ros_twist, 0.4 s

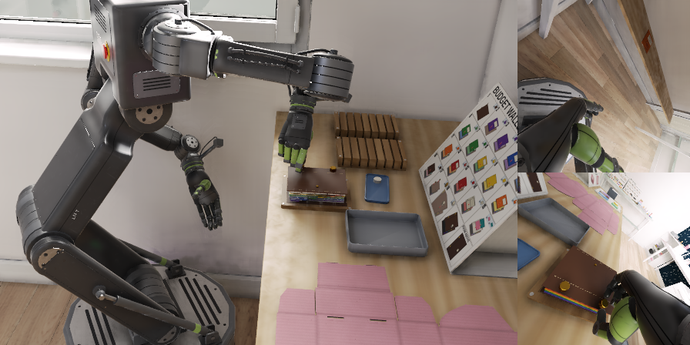R 343 -240 826, 0 1 -100, -60 -80 -1, 11, tips 17 28 107, 17 66 108, 7 43 74, -10 40 66, -21 39 59. L 175 -23 607, -40 -91 -8, -52 16 84, 96, tips 15 12 123, 21 -106 124, 4 -106 125, -13 -107 122, -28 -104 102. Base. Camera -338 -1427 1616, 37 78 -51, 91 -41 3

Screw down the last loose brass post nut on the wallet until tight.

right_twist: {linear: {x: 0.001, y: -0.006, z: -0.002}, angular: {x: 0.00, y: -0.01, z: 1.92}}
right_gripper: {position: 0.012}
right_thumb: {thumb_x: 0.000, thumb_y: 0.000, thumb_z: 0.000}
right_index: {index_x: 0.000, index_y: 0.000, index_z: 0.000}
right_middle: {middle_x: 0.000, middle_y: 0.000, middle_z: 0.000}
right_ring: {ring_x: 0.000, ring_y: 0.000, ring_z: 0.000}
right_little: {little_x: 0.000, little_y: 0.000, little_z: 0.000}
left_twist: {linear: {x: 0.000, y: 0.001, z: 0.000}, angular: {x: 0.00, y: 0.00, z: 0.00}}
left_gripper: {position: 0.096}
left_thumb: {thumb_x: 0.000, thumb_y: 0.000, thumb_z: 0.000}
left_index: {index_x: 0.000, index_y: 0.000, index_z: 0.000}
left_middle: {middle_x: 0.000, middle_y: 0.000, middle_z: 0.000}
left_ring: {ring_x: 0.000, ring_y: 0.000, ring_z: 0.000}
left_little: {little_x: 0.000, little_y: 0.000, little_z: 0.000}
cmd_vel: {linear: {x: 0.000, y: 0.000}, angular: {z: 0.000}}
